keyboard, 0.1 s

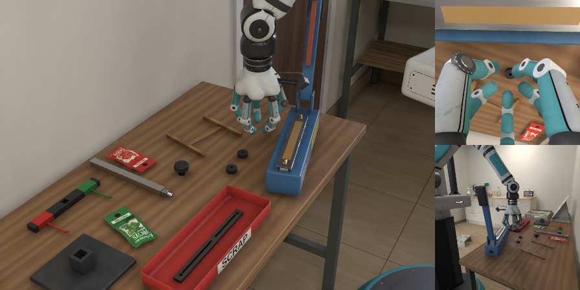R 79 629 1059, 2 100 7, -94 4 -33, 36, tips 0 -31 146, 22 -7 146, 14 19 145, -14 19 145, -22 -7 146. Base. Camera 731, -1 54 84, 100 3 0

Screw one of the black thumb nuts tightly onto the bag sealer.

> a4 f2 w1 q1 x2 thumb 0 2 -1 index -5 2 -2 middle -2 -4 -2 ring 3 -4 -2 little 4 2 -2
